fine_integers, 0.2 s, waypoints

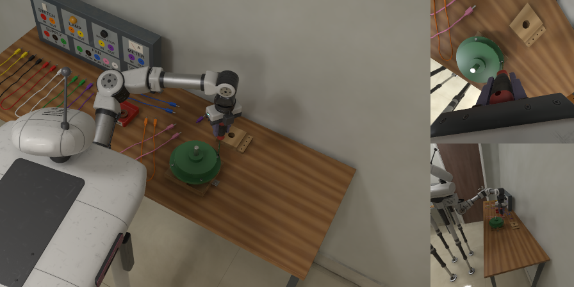R 655 -284 219, 0 -1 -100, 71 -71 0, 32. Base. Camera -461 -525 1569, 61 14 -78, 32 -94 8
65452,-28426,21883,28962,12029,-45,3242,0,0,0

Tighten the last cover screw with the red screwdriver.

65323,-28361,21983,19762,24378,-120,119,-44,-19,-1
